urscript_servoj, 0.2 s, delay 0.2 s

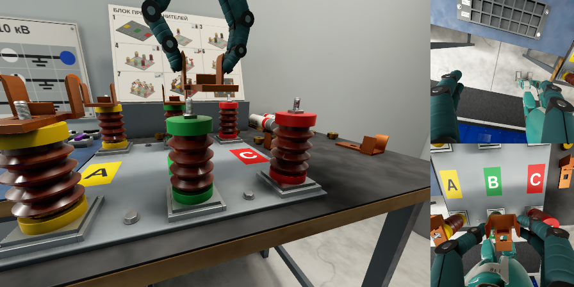R joints 119 68 -64 121 -69 99 3, 400 -136 183, 1 -1 -100, -18 -98 1, 45, tips 0 -31 145, 12 32 146, -12 32 147. L joints 132 92 -77 85 -71 115 -64, 478 405 298, -1 0 -100, 0 -100 0, 126, tips 0 75 145, 12 -74 147, -12 -74 147. Torso joints 394. Base. Camera 180 -43 145, 85 -44 -29, -46 -89 0
servoj([2.0850, 1.1869, -1.1195, 2.1140, -1.2088, 1.7197, 0.0592]) # right
rq_move(163) # right
set_thumb([0.000, -0.031, 0.145]) # right
set_index([0.012, 0.032, 0.146]) # right
set_middle([-0.012, 0.032, 0.147]) # right
servoj([2.3065, 1.5973, -1.3468, 1.4761, -1.2452, 2.0031, -1.1127]) # left
rq_move(0) # left
set_thumb([0.000, 0.075, 0.145]) # left
set_index([0.012, -0.074, 0.147]) # left
set_middle([-0.012, -0.074, 0.147]) # left
set_torso([0.394])
set_base([0.000, 0.000, 0.0000])

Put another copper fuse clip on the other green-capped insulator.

servoj([2.0862, 1.1096, -1.1311, 2.0698, -1.2254, 1.7121, 0.0739]) # right
rq_move(192) # right
set_thumb([0.000, 0.000, 0.133]) # right
set_index([0.012, 0.006, 0.139]) # right
set_middle([-0.012, 0.006, 0.139]) # right
servoj([2.3066, 1.5977, -1.3467, 1.4771, -1.2449, 2.0031, -1.1118]) # left
set_base([0.000, 0.000, -0.0002])
